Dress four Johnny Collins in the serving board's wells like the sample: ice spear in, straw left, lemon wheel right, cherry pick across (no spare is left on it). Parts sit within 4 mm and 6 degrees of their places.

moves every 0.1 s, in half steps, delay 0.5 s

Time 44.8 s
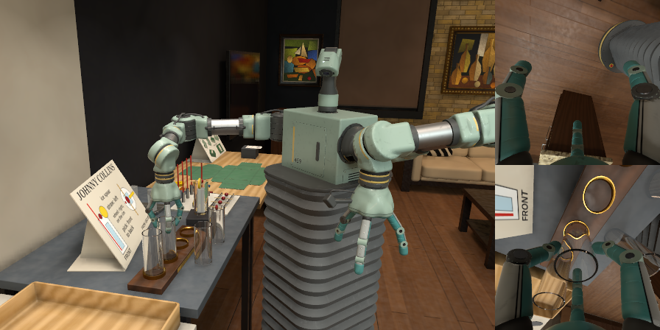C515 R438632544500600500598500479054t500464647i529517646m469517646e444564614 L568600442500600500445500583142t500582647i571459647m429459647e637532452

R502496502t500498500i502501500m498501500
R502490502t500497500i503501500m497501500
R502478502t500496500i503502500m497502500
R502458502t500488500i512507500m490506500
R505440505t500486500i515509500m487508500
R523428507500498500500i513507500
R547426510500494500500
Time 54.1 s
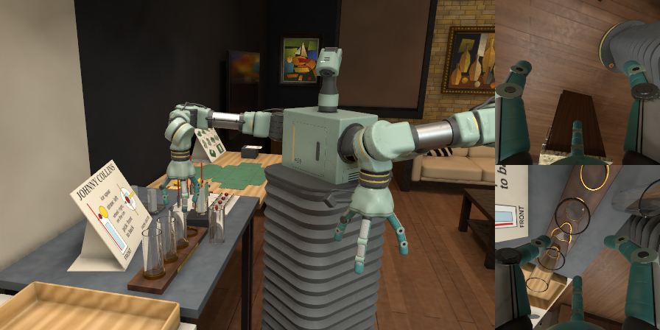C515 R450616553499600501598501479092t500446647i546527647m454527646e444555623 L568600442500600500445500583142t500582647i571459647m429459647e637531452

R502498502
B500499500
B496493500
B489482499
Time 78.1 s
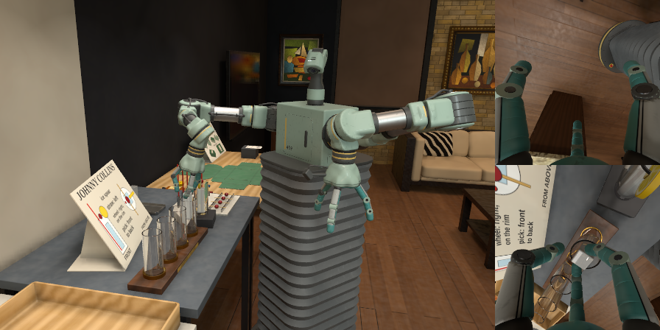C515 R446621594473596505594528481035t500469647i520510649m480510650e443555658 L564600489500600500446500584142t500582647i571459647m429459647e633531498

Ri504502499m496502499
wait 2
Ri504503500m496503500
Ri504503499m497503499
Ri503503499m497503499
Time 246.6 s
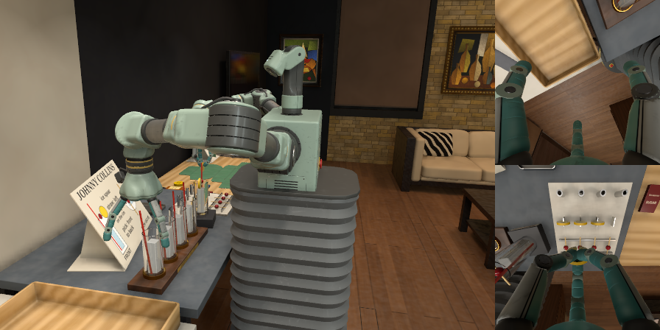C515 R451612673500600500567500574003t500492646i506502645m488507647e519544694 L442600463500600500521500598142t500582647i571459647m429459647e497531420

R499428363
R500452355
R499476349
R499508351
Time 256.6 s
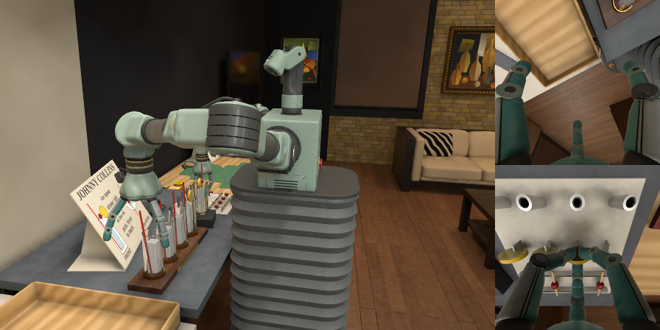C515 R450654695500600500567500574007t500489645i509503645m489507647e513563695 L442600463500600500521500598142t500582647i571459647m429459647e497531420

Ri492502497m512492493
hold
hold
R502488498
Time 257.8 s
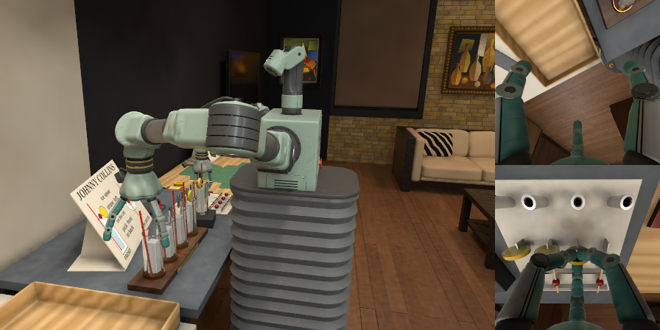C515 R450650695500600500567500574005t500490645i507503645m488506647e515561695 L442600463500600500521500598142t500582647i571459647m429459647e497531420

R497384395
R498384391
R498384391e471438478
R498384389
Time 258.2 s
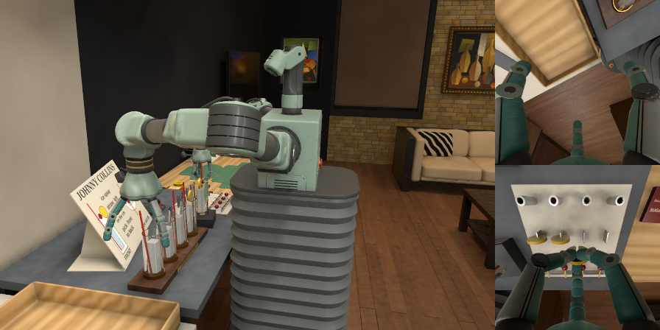C515 R450635688500600500567500574004t500490645i507502644m489506647e517555696 L442600463500600500521500598142t500582647i571459647m429459647e497531420

R498384389i492500496m512492493
R498386389
R498386389500500500500
R497396385
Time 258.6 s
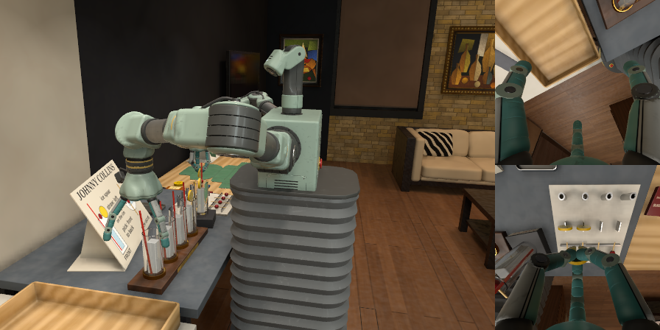C515 R449618672500600500567500574004t500490645i507501644m489506647e515547694 L442600463500600500521500598142t500582647i571459647m429459647e497531420

R497406379
R497430369
R496452360
R497478352
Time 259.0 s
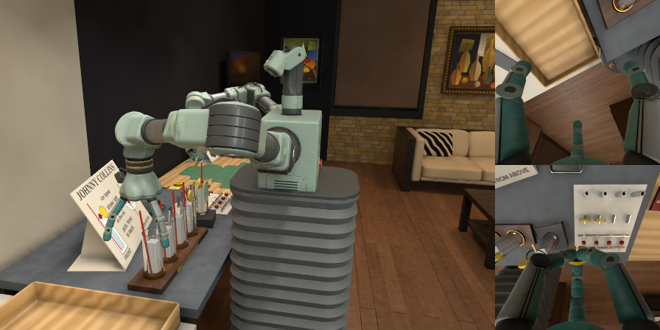C515 R448601655500600500567500574004t500490645i507502644m489506647e510537689 L442600463500600500521500598142t500582647i571459647m429459647e497531420

R495496348
R495506346e404486415
R496514344e403490407
R496516344
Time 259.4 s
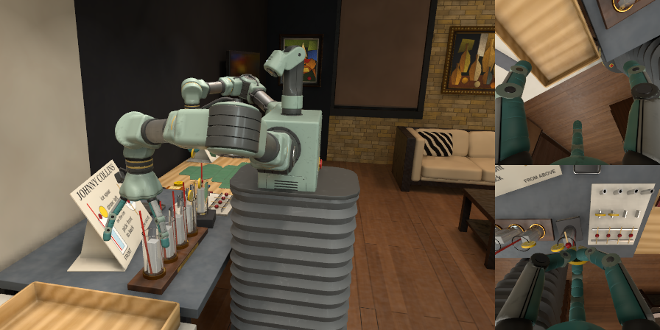C515 R447589637499600501567500574004t500490645i507502644m489506647e501529682 L442600463500600500521500598142t500582647i571459647m429459647e497531420

R498518344
R497520346
R497528350
R497544367t500505497i492501497m512491493
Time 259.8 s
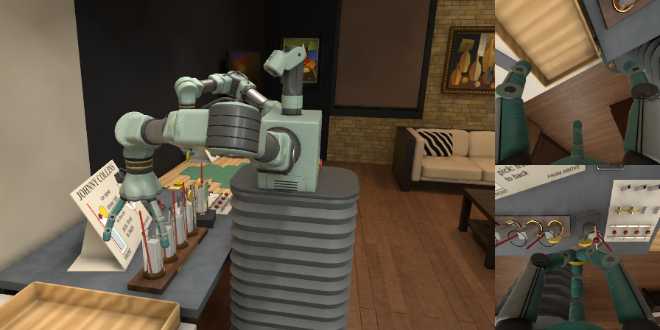C515 R445589614500600501567499574004t500490645i507502644m489506647e487526670 L442600462500600500521500598142t500582647i571459647m429459647e497531420

R498562389
R500582423
R502592456
R503586480
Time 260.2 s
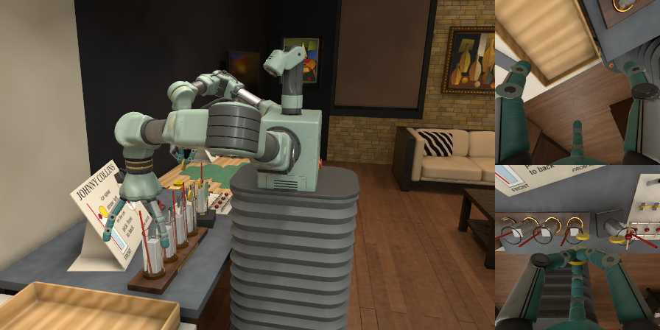C515 R444592590500600501567499574004t500490645i507502644m489506647e473526654 L442600462500600500521500598142t500582647i571459647m429459647e497531420

R503566494
R504540499
R504520501
hold
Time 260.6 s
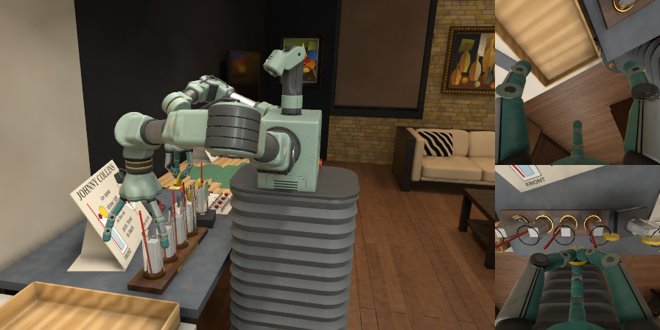C515 R443603576500600501567499574004t500490645i507502644m488506647e464533642 L442600462500600500521500598142t500582647i571459647m429459647e497531420

hold
hold
hold
hold
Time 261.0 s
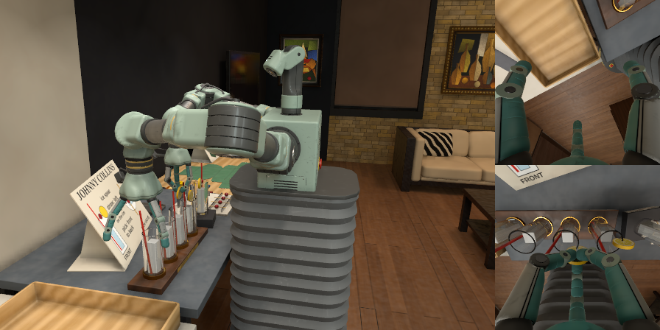C515 R443612575500600500567500574004t500490645i507502644m488506647e462538641 L442600463500600500521500598142t500582647i571459647m429459647e497531420

hold
R504496502
R503496504
hold
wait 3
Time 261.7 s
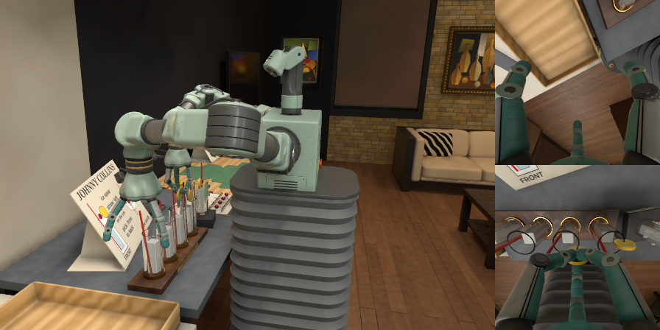C515 R443612575500600500567500574004t500490645i507502644m488506647e462539641 L442600462500600500521500598142t500582647i571459647m429459647e497531420

R502504502499500496500
R501510504499502492500
R499518506498502488500
R499526508496502487500i492502497
R499530508497502490500
R501534506
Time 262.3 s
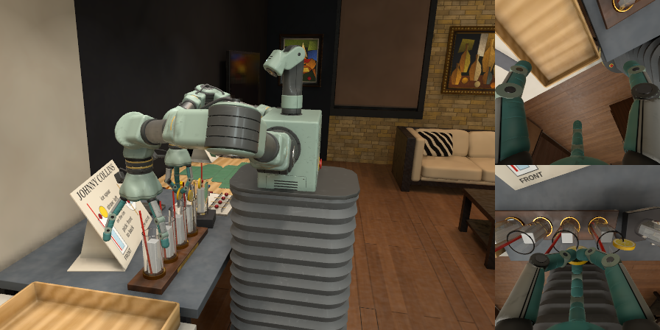C515 R443612575500600500567500574004t500490645i507502644m488506647e462539642 L442600462500600500521500598142t500582647i571459647m429459647e497531420

R501534504t500505498i493498496m513494493
R504532501
R504526501
R504520501
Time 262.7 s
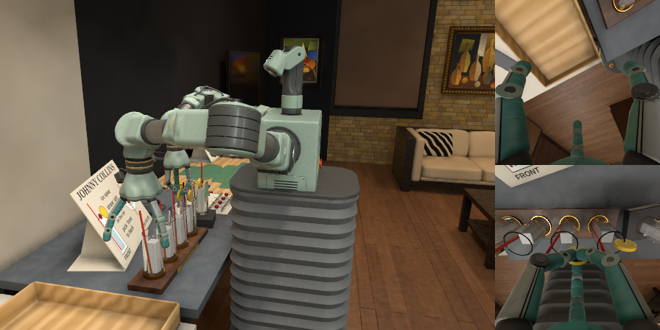C515 R443615576506600499568497573004t500490645i507502644m488506647e461542642 L442600462500600500521500598142t500582647i571459647m429459647e497531420

R502512502
Ri492499496m511492493
hold
hold
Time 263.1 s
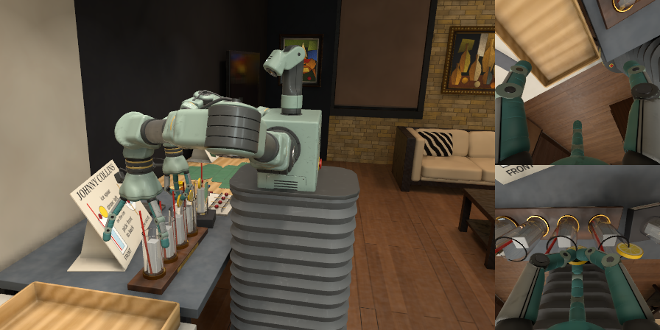C515 R443620576508600499568496573004t500490645i508501644m489507647e461546642 L442600462500600500521500598142t500582647i571459647m429459647e497531420

hold
Rt500503499i496500498m506496497
Rt500501500i500500501m501500500
Rt500498500i501501500m499501500
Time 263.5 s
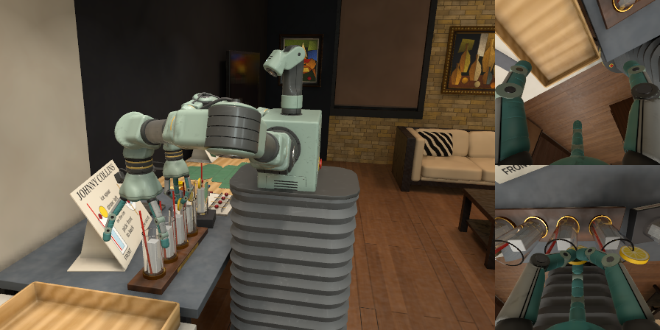C515 R443622576508600499568496573004t500490645i508501644m489506647e460547642 L442600462500600500521500598142t500582647i571459647m429459647e497531420

R504496502t500497500i503502500m498501500
R504490502t500496499i503502499m497501499
R504478502t500491500i509506500m493504499
R504452501t500483501i516511502m486508499
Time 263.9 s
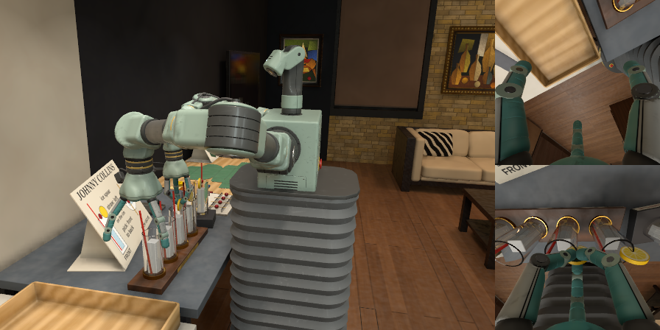C515 R443622576507600499568496573005t500490645i508501645m488507647e460547642 L442600462500600500521500598142t500582647i571459647m429459647e497531420

R502426500i515511502
R502396500t500489501m492505500
R503374504i505504501
R504368519
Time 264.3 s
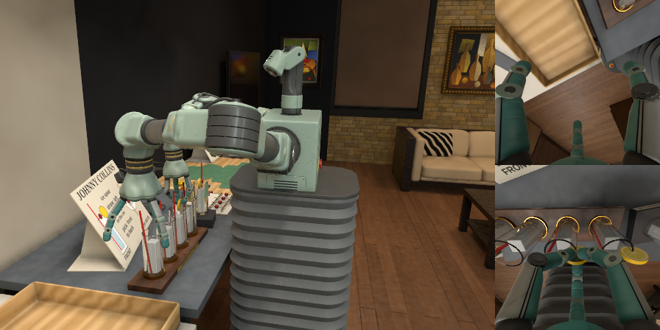C515 R443622576508600499568496573014t500485645i511504644m485508647e460546642 L442600462500600500521500598142t500582647i571459647m429459647e497531420

R505376537i501501500
R505402573i501501500
R507430606500500502500
R507456636
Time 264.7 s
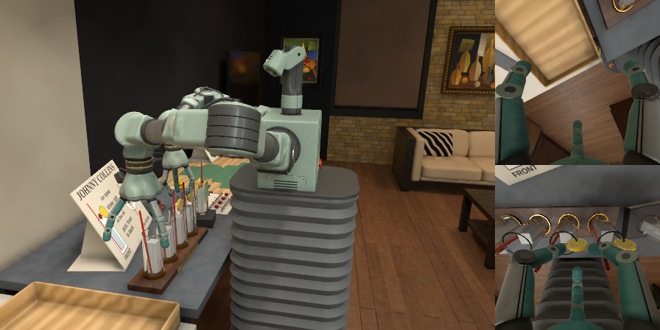C515 R443609576507600499568496573044t500470646i526514646m474515646e463538642 L442600462500600500521500598142t500582647i571459647m429459647e497531420

R509470652499500504500
R510478661
R510480663501498504500
R510484663
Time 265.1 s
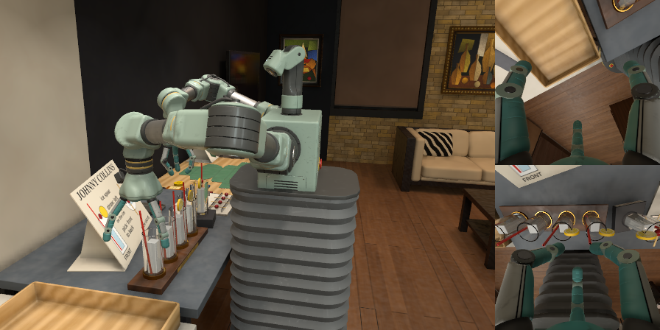C515 R443593584507600499568496573046t500469646i527515646m474515646e469528649 L442600462500600500521500598142t500582647i571459647m429459647e497531420

R510486663
R510490663502500502500
R510498663501500504500
R510514659
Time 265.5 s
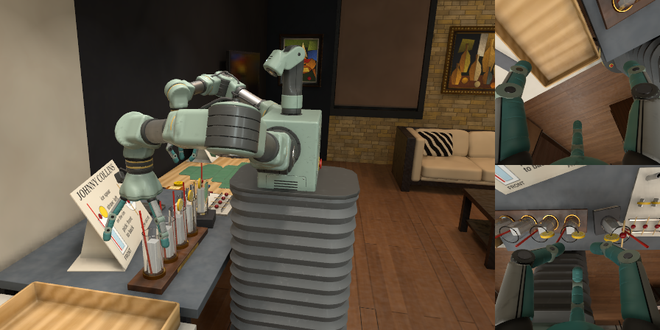C515 R444589607505600498568498573046t500469646i527515646m474515646e482527665 L442600463500600500521500598142t500582647i571459647m429459647e497531420

R509534650
R509562636502500502500
R507588622
R506610608502500502500
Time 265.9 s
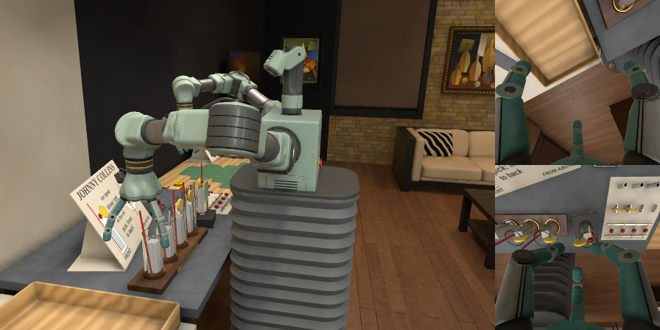C515 R445588631504600499568498573046t500469646i527515646m474515646e496528678 L442600462500600500521500598142t500582647i571459647m429459647e497531420

R506624598
R507630592
R507634590502498502500
R507634588
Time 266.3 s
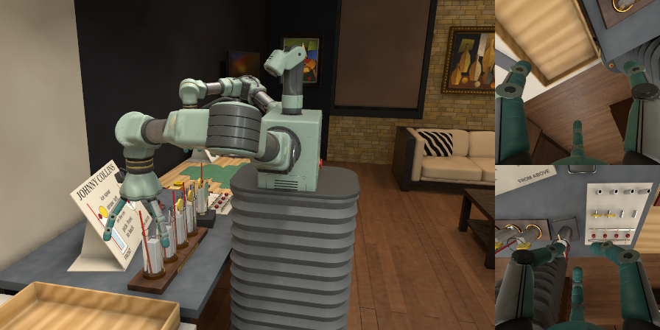C515 R446595652502600499568499573046t500469646i527515646m474515646e506534687 L442600463500600500521500598142t500582647i571459647m429459647e497531420

R507634586501498504500
R507630575e503558508
R506624563
R505600543
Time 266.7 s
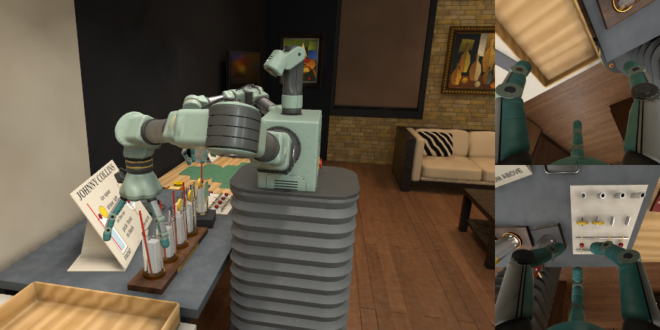C515 R446614666502600499568499574046t500469646i527515646m474515646e510544692 L442600463500600500521500598142t500582647i571459647m429459647e497531420

R505576525
R503544510
hold
hold
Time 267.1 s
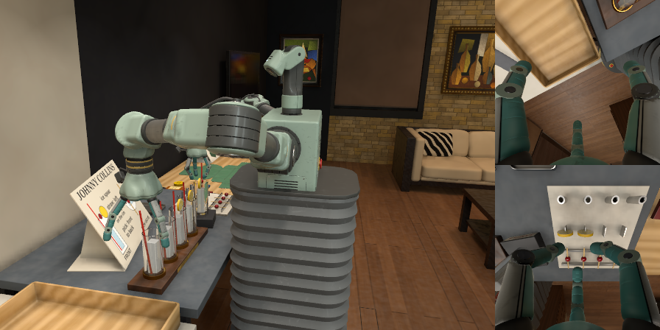C515 R447634678501600499567500574046t500469646i527515646m474515646e512554694 L442600463500600500521500598142t500582647i571459647m429459647e497531420

hold
hold
hold
hold
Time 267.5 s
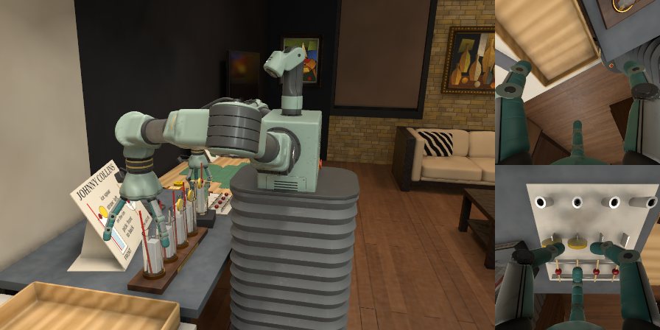C515 R447644681501600499567500574046t500469646i527515646m474515646e511558694 L442600463500600500521500598142t500582647i571459647m429459647e497531420

R502498498
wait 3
R502502498t500504500i496498500m504498500
R502508496
R504522497t500504500i496498500m504498500
R504532497502502502500t500504500i496498500m504498500
R504540499t500504500i496498500m504498500
R502542500t500504500i496498500m504498500
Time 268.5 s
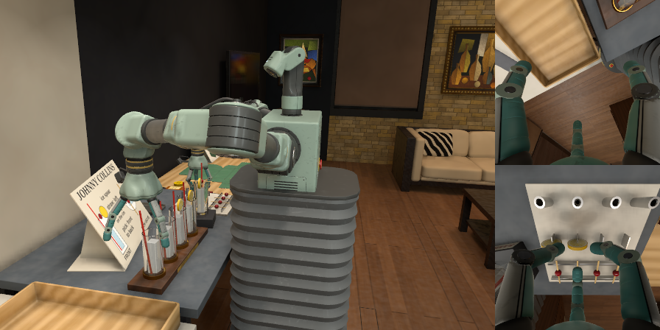C515 R447644681500600500567500574046t500469646i527515646m474515646e511558694 L442600463500600500521500598142t500582647i571459647m429459647e497531420

R502536500t500504500i496498500m504498500
R502528500t500504500i496498500m504497500
Rt500504500i496498500m504497500
Rt500504500i496498500m504497500
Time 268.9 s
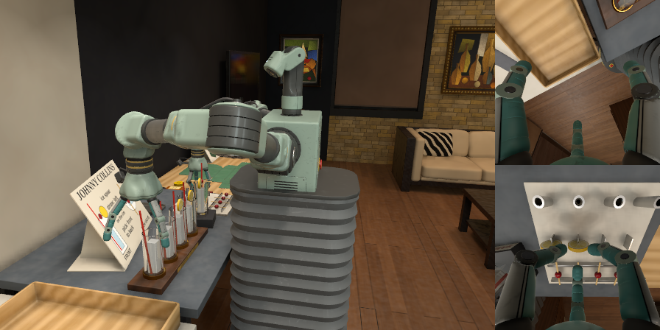C515 R447648681500600500567500574035t500474646i522513646m478513646e511561693 L442600463500600500521500598142t500582647i571459647m429459647e497531420

Rt500504500i496498500m504498500
Rt500504500i496497500m504498500
Rt500504500i496497500m504498500
Rt500504500i496497500m504498500
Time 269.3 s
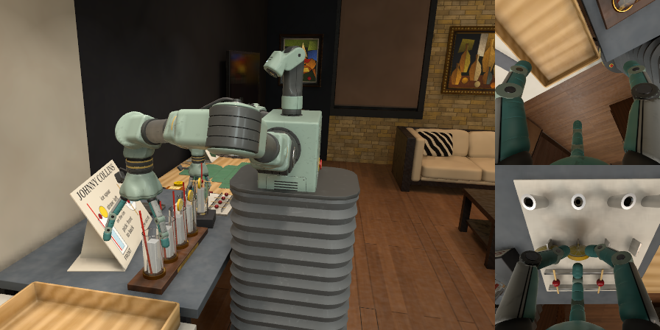C515 R447653681500600500568500574025t500479646i518510647m483510646e509563693 L442600463500600500521500598142t500582647i571459647m429459647e497531420

Rt500504500i495498500m504497500
Rt500499500i495498500m500500499
Rt500499500i494497499m500500499
R502490500i494497499
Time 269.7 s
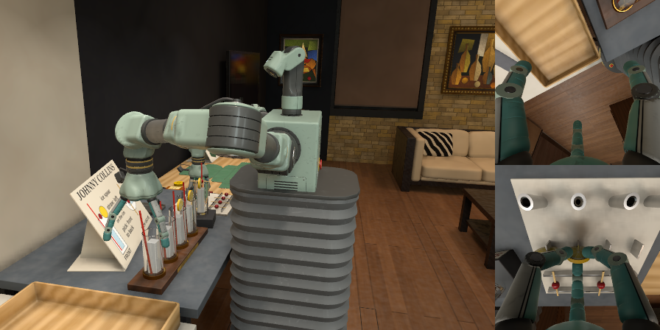C515 R447654681499600500568500574015t500484646i514508647m487508647e509563693 L442600463500600500521500598142t500582647i571459647m429459647e497531420

R502478500t500503499i496498498m505497498
R502456498t500507498i493497496m510495496
R499436494t500509496i490495493m514493493
R490416481t500508496i489496493m513493493
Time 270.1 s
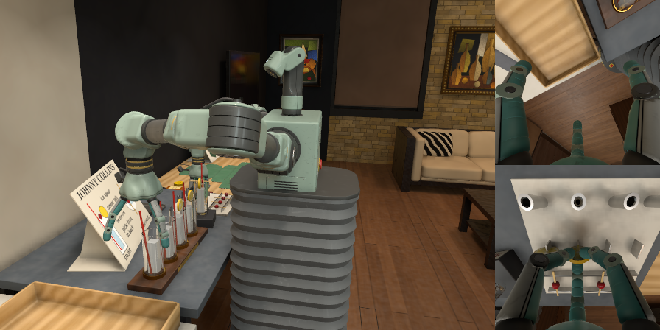C515 R447654681500600500568500574011t500486647i511505648m488507647e509563693 L442600463500600500521500598142t500582647i571459647m429459647e497531420

R479404461m513493493
R462400435
R451400411
R443404394i490498495
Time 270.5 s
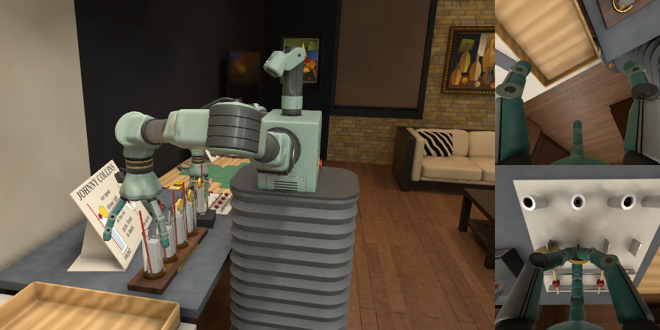C515 R447651681499600500568500574006t500489646i508502646m488506647e511561694 L442600463500600500521500598142t500582647i571459647m429459647e497531420

R442404384
R445406378
R449406377
R454410373498500500500e421444436
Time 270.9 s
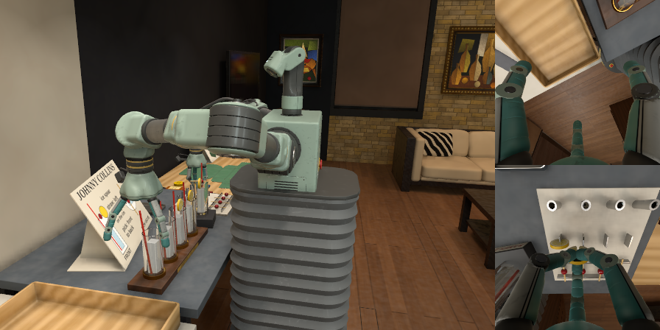C515 R443637675499600500568500574004t500490645i507501645m489506647e507555692 L442600463500600500521500598142t500582647i571459647m429459647e497531420

R458418370
R463428362
R468442355
R475452350
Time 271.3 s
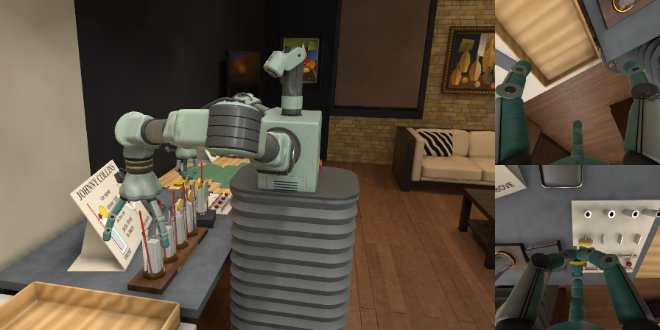C515 R434624658499600501568500574004t500490645i507501645m489506647e496547685 L442600463500600500521500598142t500582647i571459647m429459647e497531420

R479456346
R490460343
R496462344
R506462343t500505498i490499496m513492493
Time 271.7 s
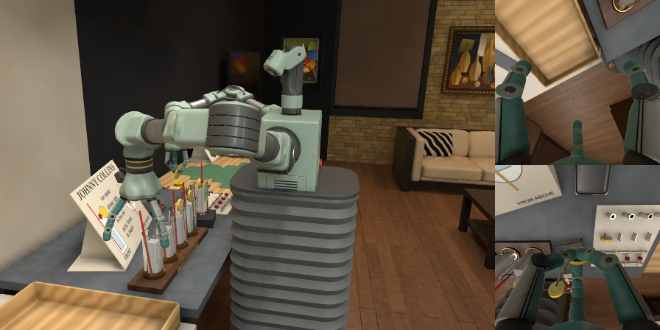C515 R428612639500600500568500574004t500490645i507501645m489506647e485540675 L442600463500600500521500598142t500582647i571459647m429459647e497531420

R514462344
R522462345
R530462347
R536464347
